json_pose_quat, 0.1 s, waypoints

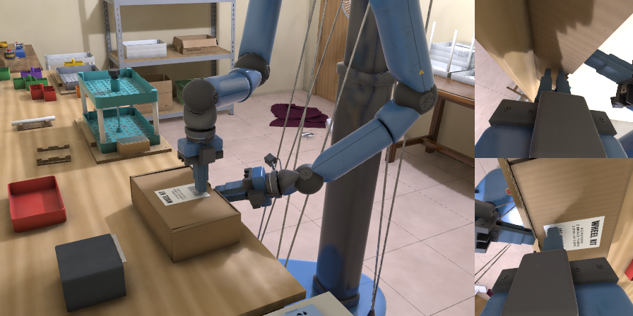R 416 120 103, 0 0 -100, 99 12 0, 0. L 355 93 55, 83 -49 -28, 34 5 94, 12. Base. Camera 709 1029 617, -35 -84 -42, -92 38 2
{"right": {"position": [0.416, 0.120, 0.103], "rotation": [0.001, 0.662, 0.750, 0.002], "gripper": 0.000}, "left": {"position": [0.355, 0.093, 0.055], "rotation": [0.551, 0.648, 0.468, 0.241], "gripper": 0.012}, "base": [0.000, 0.000, 0.000]}

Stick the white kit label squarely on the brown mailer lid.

{"right": {"position": [0.416, 0.120, 0.113], "rotation": [-0.007, 0.664, 0.748, 0.000]}, "left": {"position": [0.355, 0.091, 0.056], "rotation": [0.551, 0.648, 0.464, 0.245]}, "base": [0.000, 0.001, 0.000]}
